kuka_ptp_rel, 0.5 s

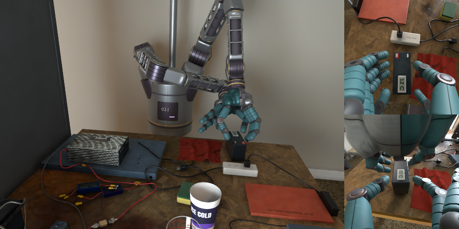R joints -15 98 54 104 23 -105 24, 605 410 107, 91 12 -39, 13 -99 0, 76, tips 0 -55 231, 37 163 208, 0 49 233, -37 163 208. L joints -3 26 -27 121 155 3 -81, 701 428 116, 52 7 -85, 15 -99 0, 80, tips 0 54 231, 37 -55 234, 0 -55 234, -37 -55 234. Torso joints 14. Camera 1877 241 666, -92 -11 -37, -13 99 2

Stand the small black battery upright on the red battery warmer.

R: PTP_REL {A1 0.56, A2 1.59, A3 -2.14, A4 -2.30, A5 -2.09, A6 2.51, A7 1.03}
R: GRIP(84.7)
R: SET_thumb({thumb_x 0.0, thumb_y -5.1, thumb_z 0.7})
R: SET_index({index_x 0.0, index_y 3.7, index_z -3.3})
R: SET_middle({middle_x 0.0, middle_y 8.2, middle_z 1.7})
R: SET_ring({ring_x 0.0, ring_y 3.6, ring_z -4.1})
L: PTP_REL {A1 -2.82, A2 6.47, A3 -5.43, A4 -0.53, A5 -11.37, A6 6.52, A7 14.34}
L: GRIP(84.5)
L: SET_thumb({thumb_x 0.0, thumb_y 4.7, thumb_z 0.2})
L: SET_index({index_x 0.0, index_y -2.3, index_z 1.0})
L: SET_middle({middle_x 0.0, middle_y -2.3, middle_z 1.0})
L: SET_ring({ring_x 0.0, ring_y -2.3, ring_z 0.9})
